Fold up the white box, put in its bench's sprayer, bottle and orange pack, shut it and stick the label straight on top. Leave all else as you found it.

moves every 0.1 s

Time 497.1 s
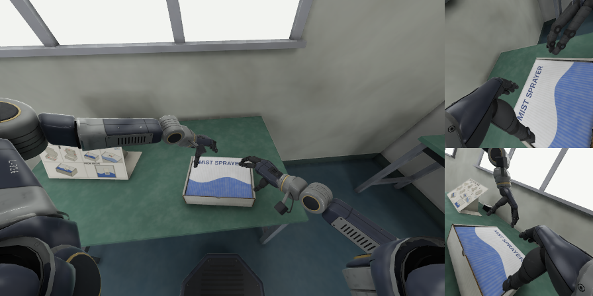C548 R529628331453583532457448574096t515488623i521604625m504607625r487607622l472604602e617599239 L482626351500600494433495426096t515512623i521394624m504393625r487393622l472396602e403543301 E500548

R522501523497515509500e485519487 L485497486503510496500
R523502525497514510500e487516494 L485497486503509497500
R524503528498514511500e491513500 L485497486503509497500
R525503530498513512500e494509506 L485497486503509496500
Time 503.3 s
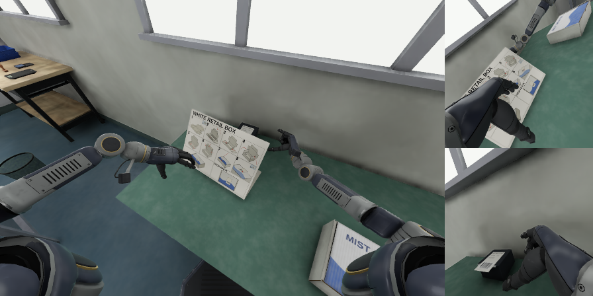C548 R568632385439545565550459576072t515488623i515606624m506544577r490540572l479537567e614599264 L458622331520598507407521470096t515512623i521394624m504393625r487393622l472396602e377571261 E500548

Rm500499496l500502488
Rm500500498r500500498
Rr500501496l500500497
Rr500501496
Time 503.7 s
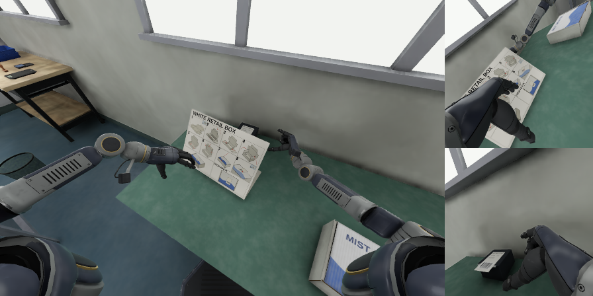C548 R568633385438545565550459576072t515488623i515606624m506544574r490540568l479539560e614599264 L458622331520598507407521470096t515512623i521394624m504393625r487393622l472396602e377571261 E500548

Rr500500498
Rr500500499
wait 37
R495510504t500514502i500492502
R490521509t500518502i500489502
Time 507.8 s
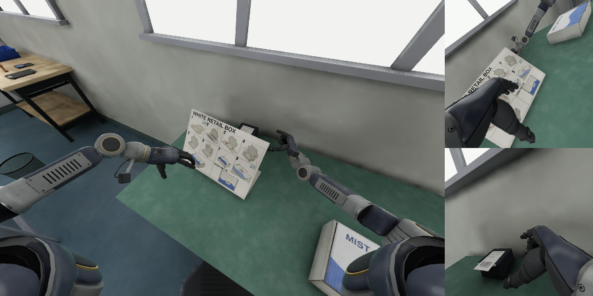C548 R567636387438545565550459576062t515495624i515601625m506544574r490540566l478539560e613600265 L458622331520598507407521470096t515512623i521394624m504393625r487393622l472396602e377571261 E500548

R487525512i500488501
R487523512t500511500i500489500
R485520512t500511500i500490500
R483516511t500513500i499489500
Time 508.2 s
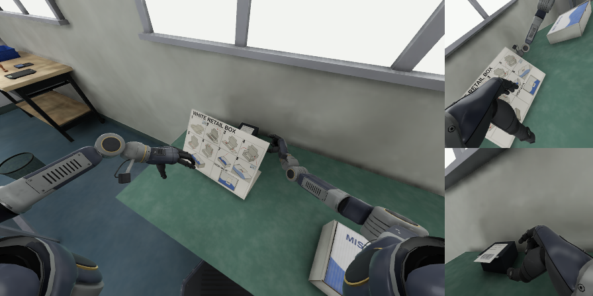C548 R560646392438545565550459576038t515512625i515586626m506544574r490540566l478539560e607603274 L458622331520598507407521470096t515512623i521394624m504393625r487393622l472396602e377571261 E500548

R482512511t500511500i499489500e484504520
R482510511t500509500i500489500e484503519
R485507510t500499500i500498500
R488505507t501507498i501491498m500500498r500500498l501501498
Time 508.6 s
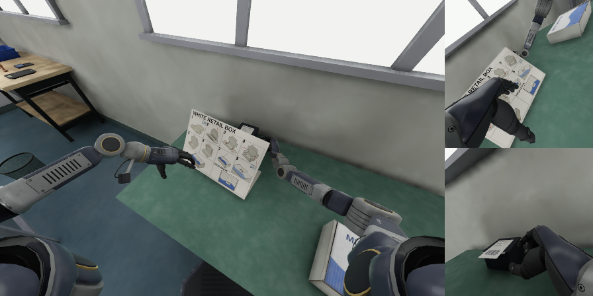C548 R553650397438545565550459576025t515520625i515576626m506544574r490540566l478539560e600605281 L458622331520598507407521470096t515512623i521394624m504393625r487393622l472396602e377571261 E500548

R492503504t500500499i500497499m500500499r500500499l501500500
R496501501t501508498i501490498m500500499r500500499l500500499
R499500500t500499501i500500501m500500501r500500501l500500501
Rt500504500i500496500r500501500l500500499
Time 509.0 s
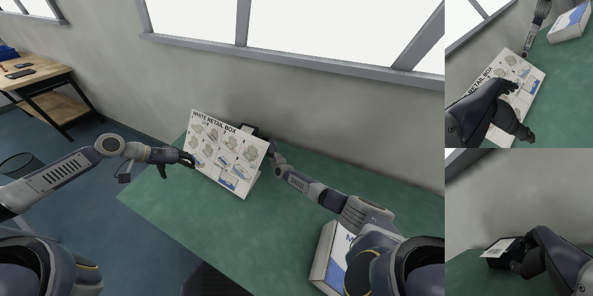C548 R551651399439545565550459576017t516524624i516570625m506543573r490540566l479539559e598606283 L458622331520598507407521470096t515512623i521394624m504393625r487393622l472396602e377571261 E500548

Rt499497501i499503501r500500501l500500501
Ri499501500
hold
Rt500499500
hold
R501499498
hold
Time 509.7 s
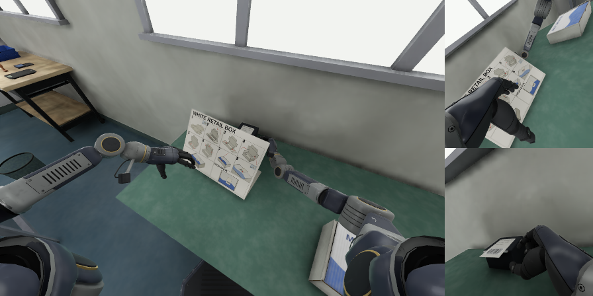C548 R552651398439545565550459576020t515522624i515571625m506544574r490540566l478539560e598606283 L458622331520598507407521470096t515512623i521394624m504393625r487393622l472396602e377571261 E500548

hold
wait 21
R499499500t500501500
R494500504503499498500t500502500i500499500
R489502507506498497500t501507499i501494499m500500499r500500498l501500499
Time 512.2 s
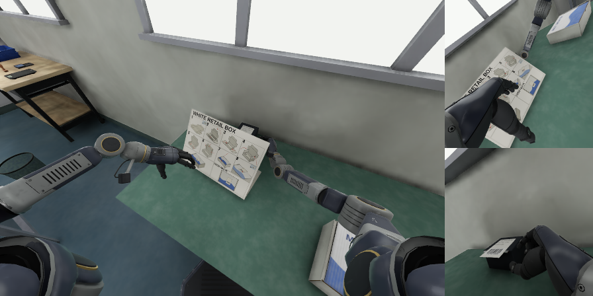C548 R550651399439544565549457576019t515523624i515570625m506544574r490540566l478539560e596605284 L458622331520598507407521470096t515512623i521394624m504393625r487393622l472396602e377571261 E500548

R487503509507498497500t500501500i500499500m500500501r500500499
R487502509507498497500t500505499i501495499m500500499r500500499
R487501508505499498500t500501501i500499501m500500501r500500501
R488500508504499498500t500502500i500499500
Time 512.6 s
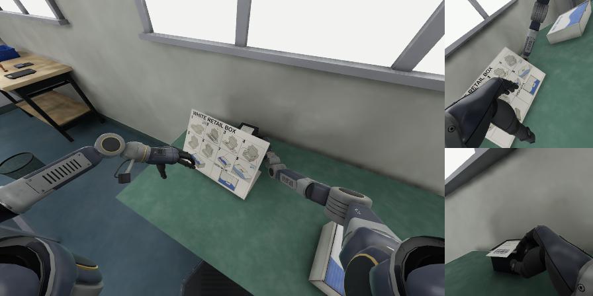C548 R545652404438541567545448573012t515528624i516566625m506543574r490540565l479539559e589606290 L459622331520598507407521470096t515512623i521394624m504393625r487393622l472396602e377571261 E500548

R489500507503499499500t500507499i500494499m500500498r500500498l500500499
R491499507502500499500t499499500i499500500m500501500r500500501l500500501
R492499506m500500501r500500501l500500501
R494499504501500499500t500496501
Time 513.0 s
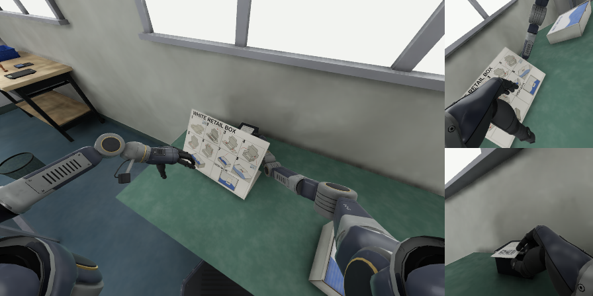C548 R540652407439540568543445571011t515529624i515566625m506544574r490540566l479539559e582606295 L459622331520598507407521470096t515512623i521394624m504393625r487393622l472396602e377571261 E500548

R496499502
hold
R500499500
hold
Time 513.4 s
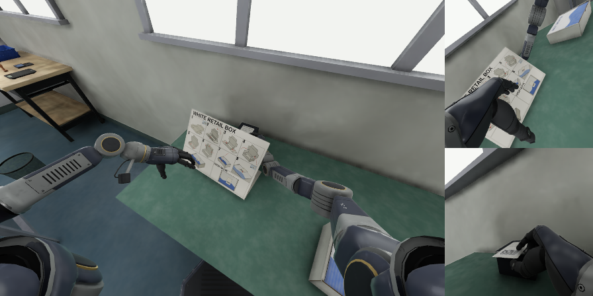C548 R539652408439540568543444571013t515527625i515567625m507543574r490540566l479539560e581606296 L458622331520598507407521470096t515512623i521394624m504393625r487393622l472396602e377571261 E500548

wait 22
Rt500504500i500498500
R500498498t500506500i500496500
Rt500506500i501495500
R501498499t500505500i501495500
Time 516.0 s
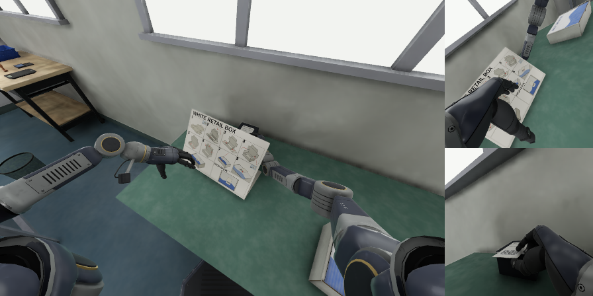C548 R539652408439540568543444571006t515532625i515563625m506543574r490540566l479539560e581606295 L459622331520598507407521470096t515512623i521394624m504393625r487393622l472396602e377571261 E500548

R501498499t500505500i501495500
R501497499t500505500i500496500
Rt500505500i500495500
R500498499t500505500i500495500
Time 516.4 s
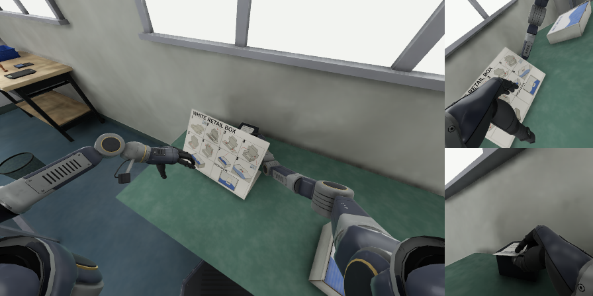C548 R539651408439540568543444571000t515538625i516558626m506543575r490540566l479539560e581605295 L459622331520598507407521470096t515512623i521394624m504393625r487393622l472396602e377571261 E500548

R500498499t500505500i500498500
R500498499t500504498i501496498m500500499r500500499
R500498499t500509496i502490496m500500497r500500497l500500498
R501497500t500510495i502487495
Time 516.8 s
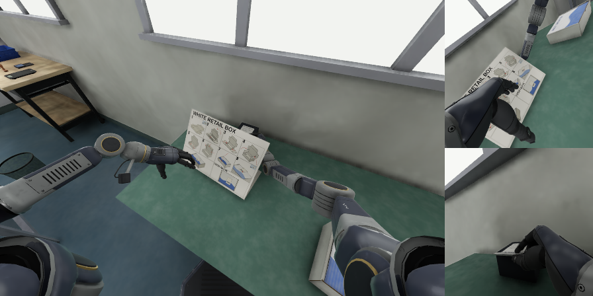C548 R539651408439540569543444571000t516541624i516557625m506543573r490540565l479539559e582605295 L459622331520598507407521470096t515512623i521394624m504393625r487393622l472396602e377571261 E500548

R502492500t500505498i501492498m500500497r500500497l501500497
R504486501t499503499i501495498m500500497r500500497
R505482502t499504499i501494498m500500497r500500497l501501497e509492502
R505482503t499504499i501495498m500500497r500500497e508491503
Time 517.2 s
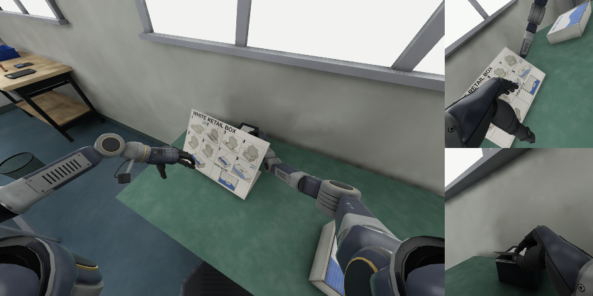C548 R540646410439540568543444571000t516541624i516555625m507544569r490540561l479539556e585603295 L459622331520598507407521470096t515512623i521394624m504393625r487393622l472396602e377571261 E500548

R507480504t499506498i501494498m500500497r500500497l500500498e509491502
R508477506t499503499i500496499m500500497l500500498e509491502
R507475507m500500497r500501498e508490503
R507476507m500501498l500501499e508490503
